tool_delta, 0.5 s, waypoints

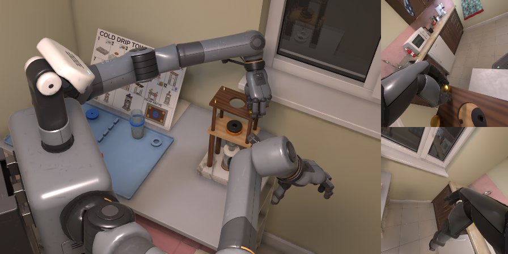R 285 977 733, 0 100 0, 92 0 40, 96, tips 17 -13 122, 29 106 123, 6 107 125, -18 107 121. L 237 1154 1184, 0 100 0, -33 0 94, 16, tips 17 -30 123, 25 -64 124, 6 -60 124, -13 -42 57. Base. Camera 2315, 2 72 69, 100 -3 0

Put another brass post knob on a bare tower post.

R499500500500500500500 L500500500499500511485t500488497i499506498m500503499r500501501 B500500500
